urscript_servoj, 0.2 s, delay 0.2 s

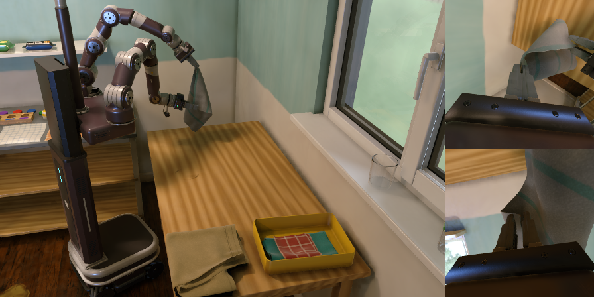R joints -33 40 29 105 59 -67 -6, 524 -94 223, 86 -38 -34, 39 92 -2, 15. L joints -32 25 -4 95 -25 28 122, 554 -67 441, 62 -16 -77, -72 27 -64, 3. Torso joints 749. Base. Camera -583 -1749 1074, 54 69 -49, 79 -61 1
servoj([-0.5837, 0.7058, 0.5073, 1.8327, 1.0270, -1.1738, -0.1087]) # right
rq_move(214) # right
servoj([-0.5600, 0.4436, -0.0714, 1.6528, -0.4398, 0.4845, 2.1211]) # left
rq_move(248) # left
set_torso([0.749])
set_base([0.000, 0.000, 0.0000])

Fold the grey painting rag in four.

servoj([-0.5851, 0.7051, 0.5065, 1.8329, 1.0290, -1.1722, -0.1103]) # right
rq_move(237) # right
servoj([-0.5602, 0.4433, -0.0714, 1.6530, -0.4404, 0.4843, 2.1221]) # left
rq_move(243) # left
set_base([0.000, 0.000, 0.0001])
